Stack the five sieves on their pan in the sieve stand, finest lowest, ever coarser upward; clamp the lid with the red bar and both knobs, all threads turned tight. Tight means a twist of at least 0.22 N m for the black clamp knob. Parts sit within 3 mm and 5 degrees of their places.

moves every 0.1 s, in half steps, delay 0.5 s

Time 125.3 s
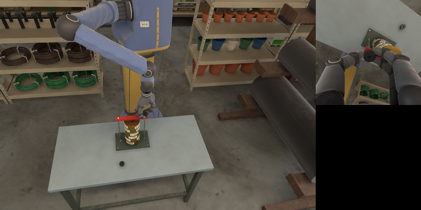C546 R499756477500600500408500461023t500477675i515522677m485523678e403621491

R501496504498590501500e496510500
R501496504498588501500e498500501
R500496504500588500500
R501496504500592500500
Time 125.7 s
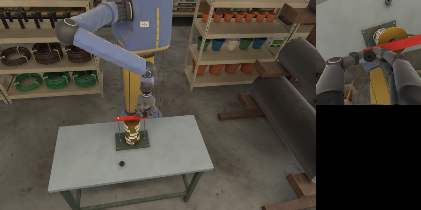C546 R499756476500600500406500533023t500477675i515521677m485523678e401626491

R501496504500592500500e493520499
R501496504500592500500
R501496504500594500500
R501496504498594501500e491520499
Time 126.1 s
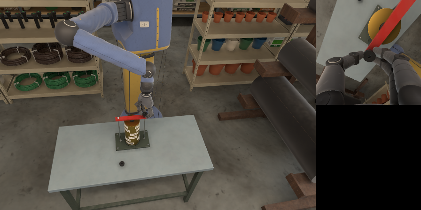C546 R498756476500600500448500585023t500477676i515521677m485523678e400627491

R501496504498594501500
R501496504500594500500e494518500
R501496504500594500500
R501496504500594500500
